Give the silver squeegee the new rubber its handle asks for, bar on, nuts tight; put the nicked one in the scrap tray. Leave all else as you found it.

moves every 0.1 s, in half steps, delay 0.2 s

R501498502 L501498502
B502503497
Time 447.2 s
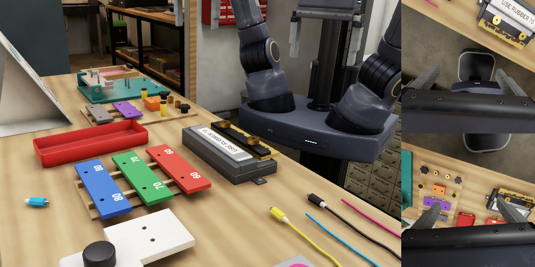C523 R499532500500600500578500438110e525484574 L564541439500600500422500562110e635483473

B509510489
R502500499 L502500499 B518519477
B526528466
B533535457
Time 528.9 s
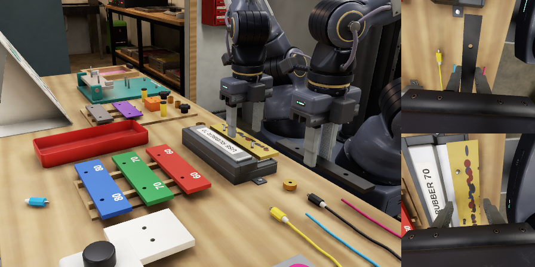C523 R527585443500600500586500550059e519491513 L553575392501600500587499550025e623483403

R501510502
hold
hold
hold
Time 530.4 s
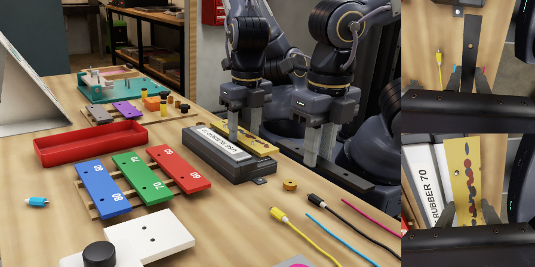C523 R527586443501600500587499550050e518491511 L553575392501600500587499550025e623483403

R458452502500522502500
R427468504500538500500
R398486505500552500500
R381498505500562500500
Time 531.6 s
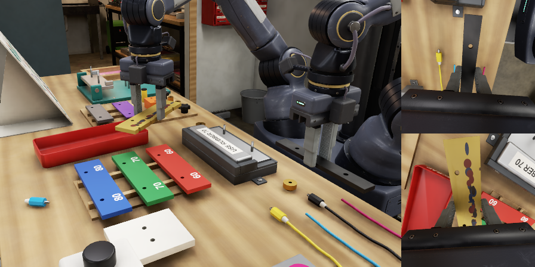C523 R470575446501600500588499452050e510497512 L553575392501600500587500550025e623483403

R388522503500548502500
R406522503500538502500
R429518503500528502500
R456510501500516502500
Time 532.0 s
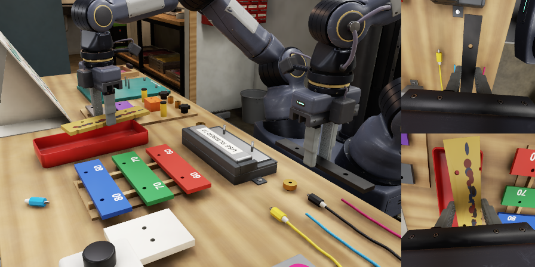C523 R444579447501600500563500422050e500508503 L553575392500600500587500550025e623483403

hold
hold
R504498501500500500500
R502498500
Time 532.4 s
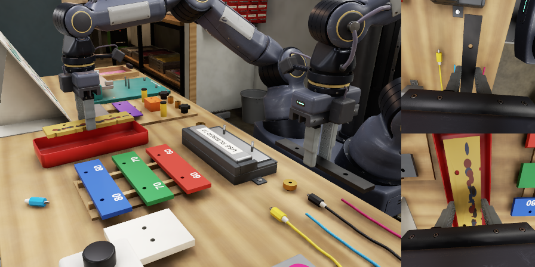C523 R436581448500600500554500416050e496515499 L553575392501600500587499550025e623483403

hold
hold
hold
R501514502
R501532502
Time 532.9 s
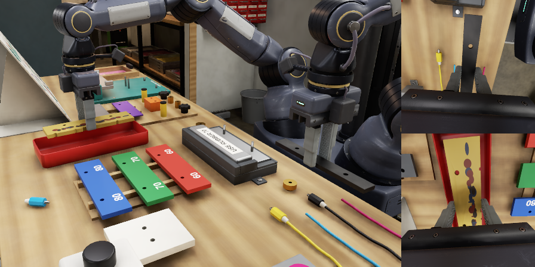C523 R437581448500600500554500416050e496515498 L553575392501600500587499550025e623483403

R501542502
R502540500
R502534500
R502530500
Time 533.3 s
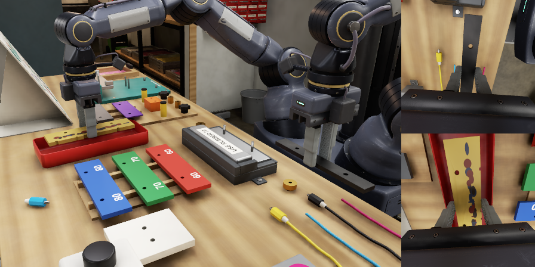C523 R436586448500600500554500416050e495516499 L553575392501600500587499550025e623483403

R501524502
R501516502
hold
R502500500
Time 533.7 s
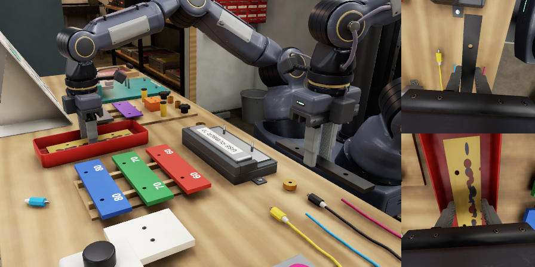C523 R436594448500600500554500416050e494518499 L553575392501600500587499550025e623483403

hold
hold
R502500500500500500510
R502500500500500500507
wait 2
